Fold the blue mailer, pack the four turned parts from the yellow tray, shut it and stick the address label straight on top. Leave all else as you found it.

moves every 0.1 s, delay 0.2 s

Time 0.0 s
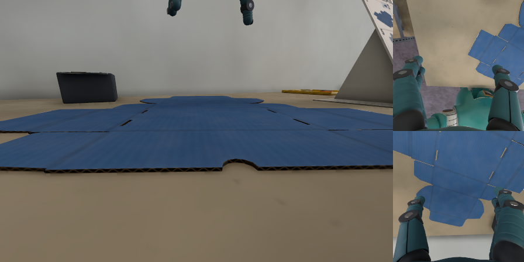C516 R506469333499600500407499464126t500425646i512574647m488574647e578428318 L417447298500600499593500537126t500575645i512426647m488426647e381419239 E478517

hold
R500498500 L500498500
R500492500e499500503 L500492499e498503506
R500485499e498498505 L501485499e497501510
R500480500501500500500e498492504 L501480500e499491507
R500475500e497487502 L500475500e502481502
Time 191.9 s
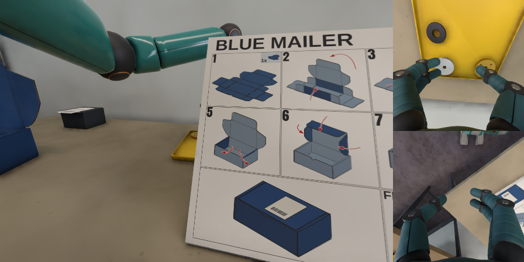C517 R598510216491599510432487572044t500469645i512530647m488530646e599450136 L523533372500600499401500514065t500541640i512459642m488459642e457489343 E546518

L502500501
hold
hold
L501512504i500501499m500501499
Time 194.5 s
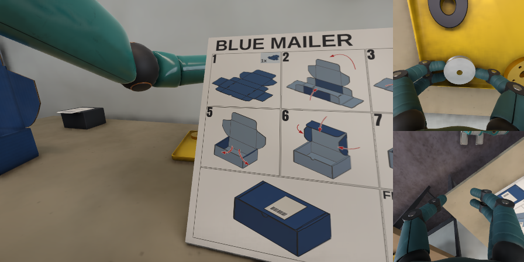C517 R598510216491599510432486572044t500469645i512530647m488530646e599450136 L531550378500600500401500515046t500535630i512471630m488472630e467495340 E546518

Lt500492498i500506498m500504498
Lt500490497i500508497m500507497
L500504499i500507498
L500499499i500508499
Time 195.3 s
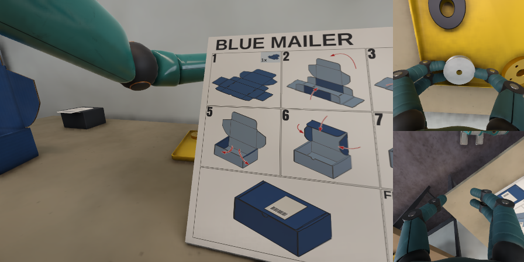C517 R598510216491599510432486572044t500469645i512530647m488530646e599450136 L530548377500600500401500515044t500533630i512472630m488473630e466494340 E546518

L456492480500498500500e447498502
L450500478499498500500
L451500478499498500500
L450500477499498500500
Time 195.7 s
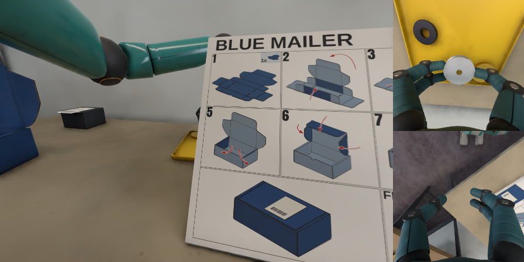C517 R598510216491599510432486572044t500469645i512530647m488530646e599450136 L515539371500600501401500513043t500533630i512472630m488473630e450492342 E546518

L450500477499498500500
L450500477499498500500
L453499476499498500500
L461498478
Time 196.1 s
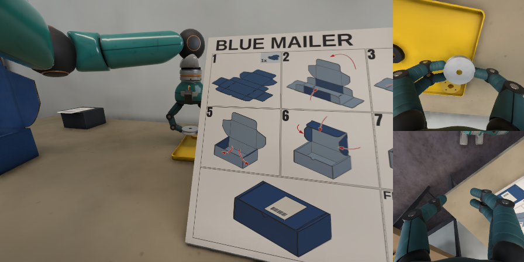C517 R598510216491599510432486572044t500469645i512530647m488530646e599450136 L493539362501600501400501509043t500533630i512472630m488473630e425488339 E546518

L471498482499499501500e473463487
L475499484e479465488
Re500500500 L476499483499499500500e478480485
L475498481499499500500e474505482
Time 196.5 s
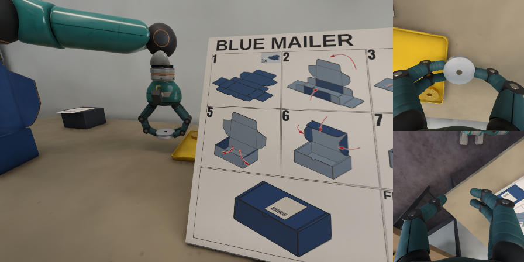C517 R598510216491599510432486572044t500469645i512530647m488530646e599450136 L477538353500600501400500507043t500533630i512472630m488473630e407473332 E546518

L473498481e472522479
L471498480500499500500e472527475
L466497475500498501500e468528468
L460494471500498500500e467524460
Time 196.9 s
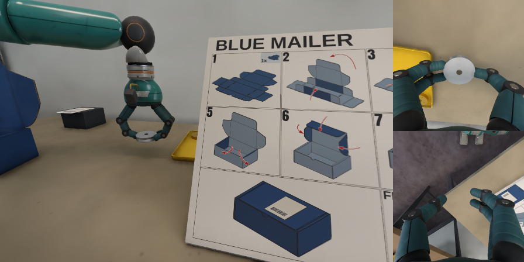C517 R598510216490599510432486572044t500469645i512530647m488530646e599449136 L465537345501600500400501506043t500533630i512472630m488473630e396473324 E546518

L454494471499498501500
L453492475499498501500e468506452
L452489481499498501500e469494450
Re500499501 L451486487499498500500e473486450
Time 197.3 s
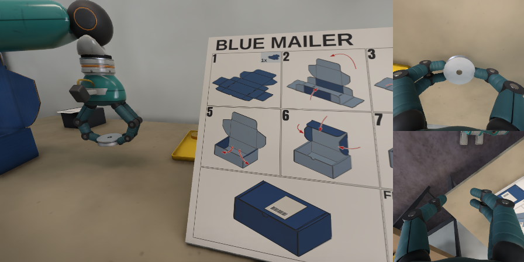C517 R598510216491599510432486572044t500469645i512530647m488530646e599450136 L447535334500600500400500502043t500533630i512472630m488473630e381484307 E546518

L450483494e478478453
L449481500500498501500e484484458
L450480503e490492465
L450482503i500508497m500506499
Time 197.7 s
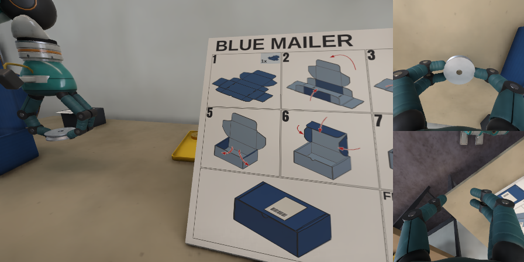C517 R598510216491599510432486572044t500469645i512530647m488530646e599450136 L425528330501600500400501500043t500533630i512472630m488473630e369479285 E546518

L449484502499499500500
L447490502
L446495501
L446499500
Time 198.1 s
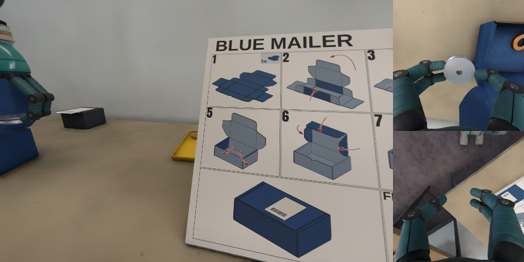C517 R598510216491599510432486572044t500469645i512530647m488530646e599449136 L403521331501600500400501498043t500533630i512472630m488473630e365477270 E546518

L446502500
L448507501
L455520500
L466533500
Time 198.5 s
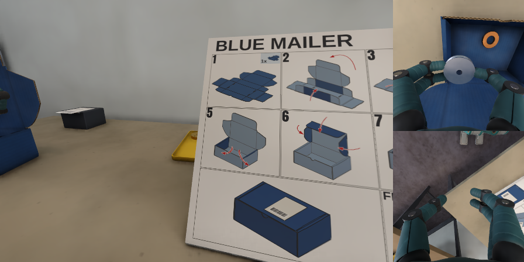C517 R598510216491599510432486572044t500469645i512530647m488530646e599449136 L379521332501600500400501498043t500533630i512472630m488473630e364476261 E546518

L481545500
L493549501
L499543501
L501533500
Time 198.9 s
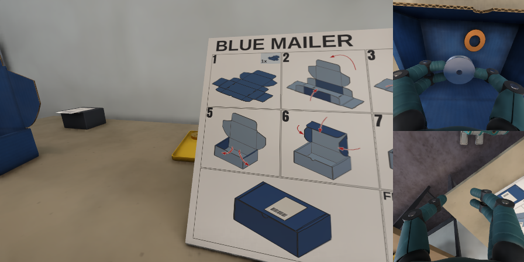C517 R598510216491599510432486572044t500469645i512530647m488530646e599449136 L367536332501600500400501498043t500533630i512472630m488473630e364482258 E546518

L501522500
L501513500
L501506500
L500502500
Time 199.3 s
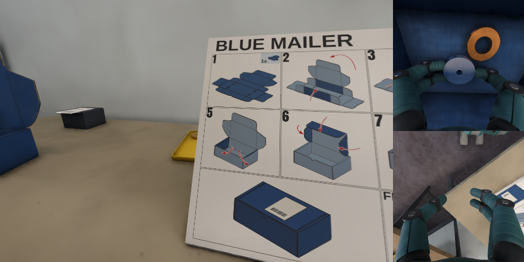C517 R598510216491599510432486572044t500469645i512530647m488530646e599449136 L367549332500600500400500498043t500533630i512472630m488473630e366489258 E546518

L500501500
hold
Lt500494498i500506498m500504499
Lt500498500i500502500m500501500
Lt500501501i500499500m500499500
Lt500502503i500498500m500498500
Lt500503506i500497501m500496500
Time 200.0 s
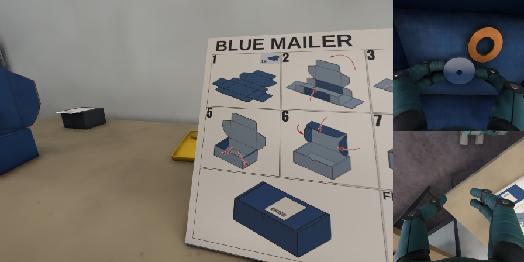C517 R598510216491599510432486572044t500469645i512530647m488530646e599449136 L367550332500600500400500498044t500533630i512472630m488473630e366489258 E546518

Lt500505507i500495504m500495502
Lt500506508i500495506m500491508
Lt500509507i500495506m500494507
Lt500509505m500497504
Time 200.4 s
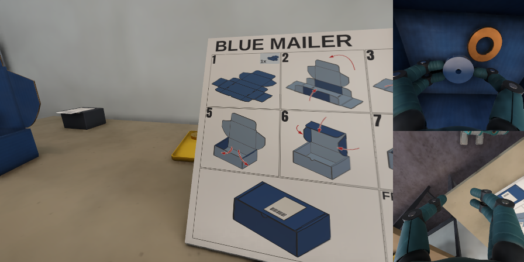C517 R598510216491599510432486572044t500469645i512530647m488530646e599449136 L367549332500600501400500498048t500533633i512468632m488469631e366489258 E546518

Lt500507501i500495503
Lt500508500i500494503m500495502
Lt500506499m500494502
Li500493503
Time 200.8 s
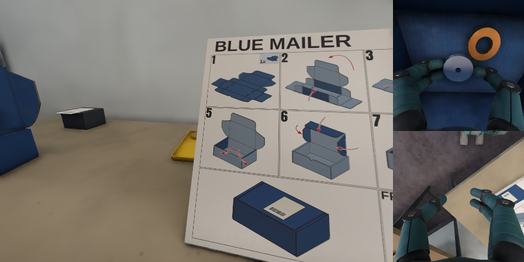C517 R598510216491599510432486572044t500469645i512530647m488530646e599449136 L367549332500600501400500498051t500534636i512466636m488466636e366489258 E546518

L500507500t500503499i500493503m500494502
L500505500i500493503m500494502
L500502500t500501500i500492503m500493503
L501496500t500498501
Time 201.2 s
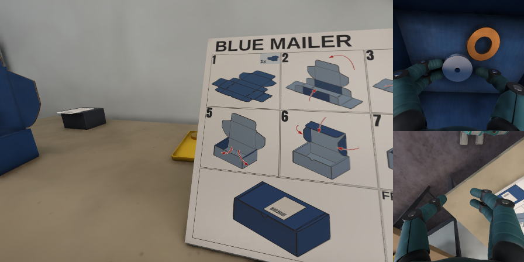C517 R598510216491599510432486572044t500469645i512530647m488530646e599449136 L366549332501600501400501498057t500540635i512465636m488465636e366489258 E546518

L502481500
L501463500t500498501i500499500m500499500
L502450500i500504499m500503499e496478502
L508446500i500505498m500504498e496476503
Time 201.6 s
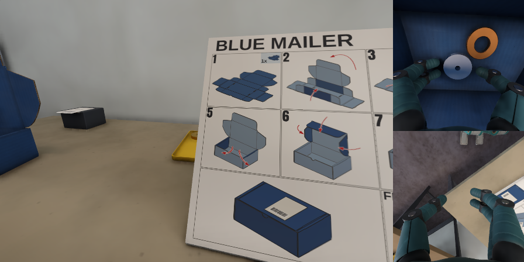C517 R598510216491599510432487572044t500469645i512530647m488530646e599449136 L367545332501600500400501498064t500539635i512458639m488459639e365487258 E546518

L525455500e497480505
L542468500e499489510
L553485500e500496513
L558495500e501500518
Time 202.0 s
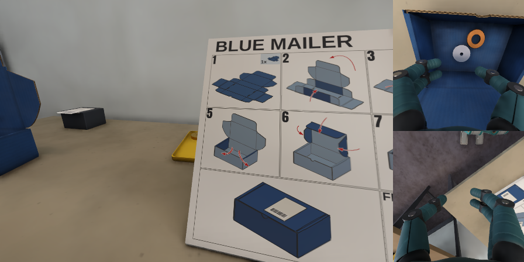C517 R598510216491599510432487572044t500469645i512530647m488530646e599449136 L372524332500600501400500498059t500538636i512462637m488462637e364477259 E546518

L559502500500499500500
L560507499
L558513498500498499500
L557519498500497499500
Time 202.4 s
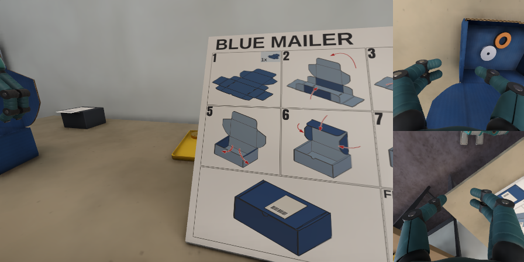C517 R598509216491599510432487572044t500469645i512530647m488530646e599449136 L396520331499600500400499497059t500538636i512463637m488463637e364476266 E546518

L555523498500497499500
L555524498500496499500
L555523502500494499500
L555521507501492499500
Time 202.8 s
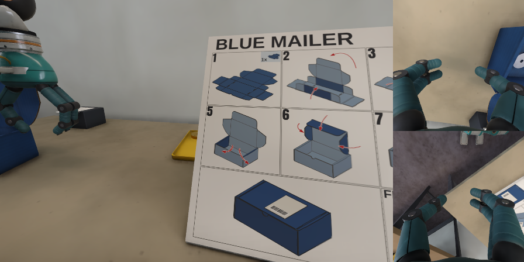C517 R598509216491599510432487572044t500469645i512530647m488530646e599449136 L421527330499600500400499494059t500538636i512463637m488463637e367477280 E546518

L554516516501489499500
L552510524500485499500
L550505530500483499500
L547503533501483499500
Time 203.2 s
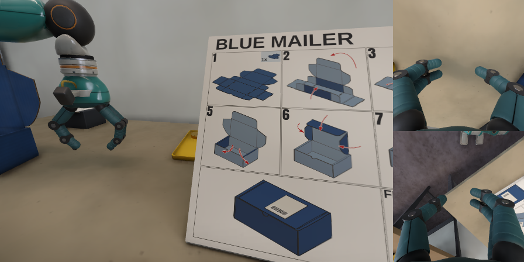C517 R598509216491599510432487572044t500469645i512530647m488530646e599449136 L445536333499600500402499482059t500538636i512463637m488463637e377475303 E546518

L540501529501485499500e545456537
L533500523500487499500e547448527
L529500521500488499500e553439518
L533499521501487499500e566441513
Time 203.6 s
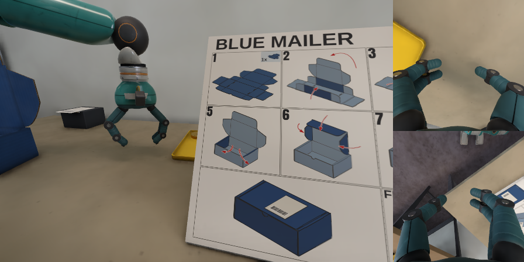C517 R598509216491599510432487572044t500469645i512530647m488530646e599449136 L465538345499600500409499459059t500538636i512463637m488463637e397461324 E546518

L543498520501486499500e573455510
L551497517501485499500
L557496513500485499500
L560493507500485499500e551503506
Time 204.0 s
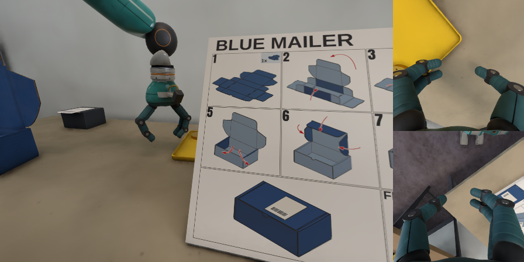C517 R598510216491599510432487572044t500469645i512530647m488530646e599449136 L481538354499600500419499442059t500538636i512463637m488463637e425436330 E546518

L561492502501486499500e540514507
L552493500501487499500e531515505
L537495499500491499500e523512503
L525496499500494499500e516509502
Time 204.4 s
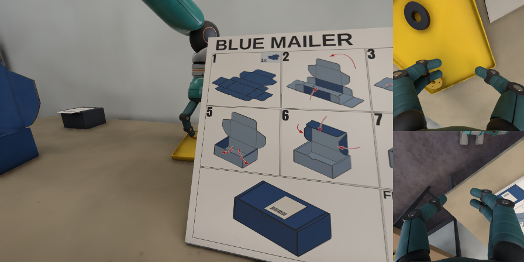C517 R598510216491599510432487572044t500469645i512530647m488530646e599449136 L506535357499600500434499425059t500538636i512463637m488463637e449436332 E546518

L522496500501495499500e512509502
L521498500501495500500e506520506
Re500501500 L521498499500496500500e502530509
L518498499500495499500e498535509
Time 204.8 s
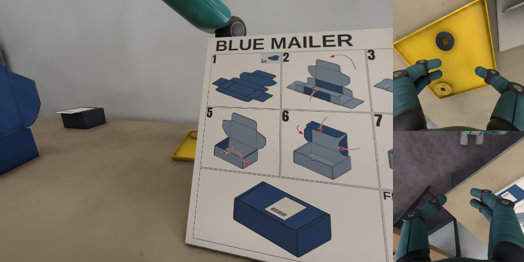C517 R598510216491599510432487572044t500469645i512530647m488530646e599449136 L519534356500600500443500418059t500538636i512463637m488463637e458441333 E546518

L512496500e497522505
Le499510502
L502499500500500499500
hold
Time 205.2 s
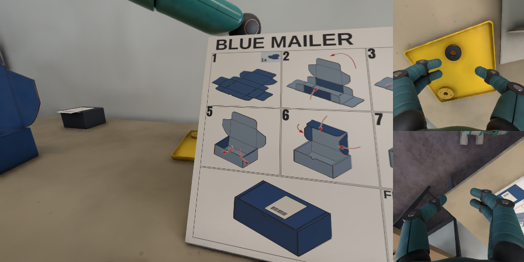C517 R598509216491599510432486572044t500469645i512530647m488530646e599449136 L526532356500600500449500414059t500538636i512463637m488463637e458453336 E546518

hold
hold
L492500513502506498500t500501503i500497505m500497505e492494500
L485502526504511496500t500503505e485491500
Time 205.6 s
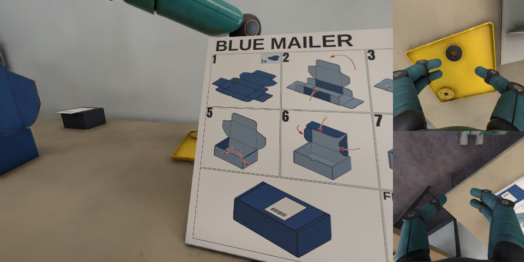C517 R598510216491599510432486572044t500469645i512530647m488530646e599449136 L527532356501600500449500414059t500538636i512463637m488463637e458454337 E546518

L481503531505513496500e483492500
L481503531505514496500t500501502e485490499
L482503531505514495500e486491499
L482502530505514495500e487494500
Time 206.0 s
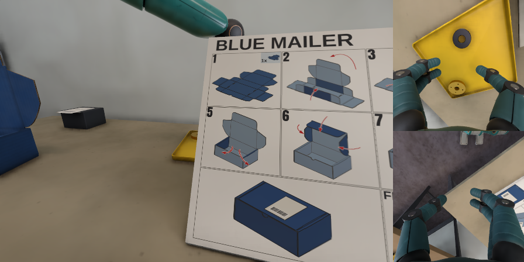C517 R598510216491599510432486572044t500469645i512530647m488530646e599449136 L521533367506600505436508424065t500541640i512460642m488459642e453451337 E546518

L481503530505514496500e488497500
L482504530505513496500t500501500e490498500
L485503527504512496500e492499500
L488502520503509497500e495500500
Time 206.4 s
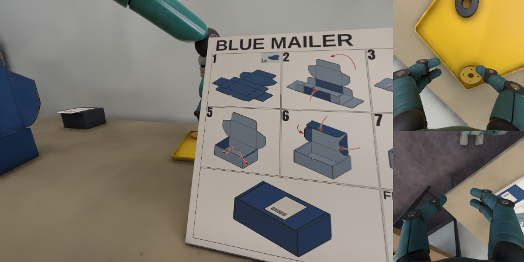C517 R598510216491599510432486572044t500469645i512530647m488530646e599449136 L513535380515598511423519440064t500541641i512460642m488460642e448448337 E546518

L493500511502505498500
hold
hold
hold
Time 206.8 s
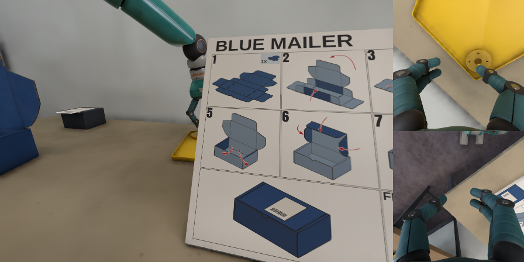C517 R598510216491599510432486572044t500469645i512530647m488530646e599449136 L509535388521597513417524449065t500542641i512460642m488460642e445448337 E546518

hold
hold
L502507500
L503513501
L503516501
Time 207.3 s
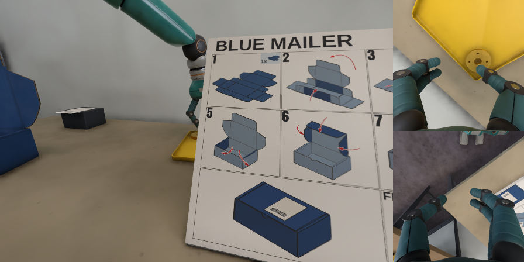C517 R598510216491599510432486572044t500469645i512530647m488530646e599449136 L509535388521597513417524449065t500542641i512460642m488460642e445448337 E546518

L502516500
L500514500
L500509500
L501505495
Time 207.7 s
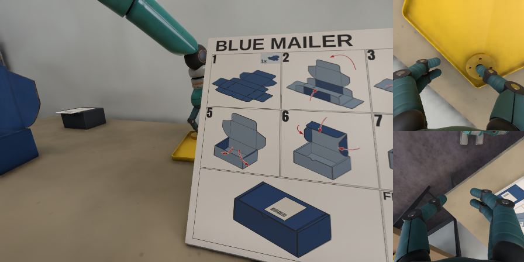C517 R598510216491599510432486572044t500469645i512530647m488530646e599449136 L510542388521597513417524449065t500542641i512460642m488460642e448451337 E546518

L503502491
L504501489
L503501490t500501501
L503501490
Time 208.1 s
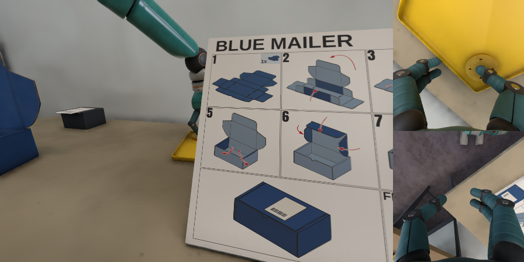C517 R598510216491599510432486572044t500469645i512530647m488530646e599449136 L511544386520597513417524449064t500541640i512460642m488460642e448452337 E546518

L503501490t500502501
L502501494
L500500498
L500492500t500503501
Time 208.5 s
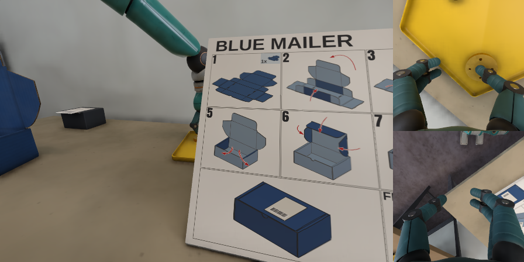C517 R598510216491599510432486572044t500469645i512530647m488530646e599449136 L512544382520597513417524449064t500540641i512460642m488460642e448450337 E546518

L498483499500500501500
L492484496497500506500t500501500
L485491492493500511500t500499499
L482495491491500513500
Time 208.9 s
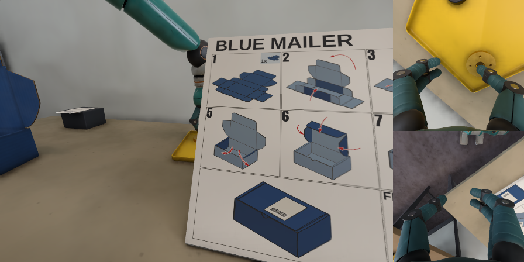C517 R598510216491599510432486572044t500469645i512530647m488530646e599449136 L511539381519597512417522449066t500543642i512460642m488460642e447448337 E546518

L483495492492500513500
L490496495495500508500
hold
hold
